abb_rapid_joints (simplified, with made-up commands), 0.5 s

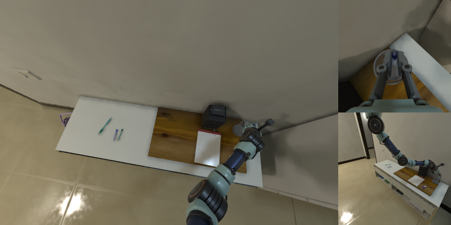R joints 40 30 57 1 -40 1, 525 -428 145, 57 -45 -69, -65 -76 -4, 10. Torso joints 47. Base. Camera 255 9 865, 36 6 -93, 16 -99 0
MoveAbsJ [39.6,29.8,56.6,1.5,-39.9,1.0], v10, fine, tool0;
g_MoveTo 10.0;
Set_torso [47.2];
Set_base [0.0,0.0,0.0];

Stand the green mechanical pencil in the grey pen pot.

g_MoveTo 28.2;
Set_base [0.0,0.2,0.0];
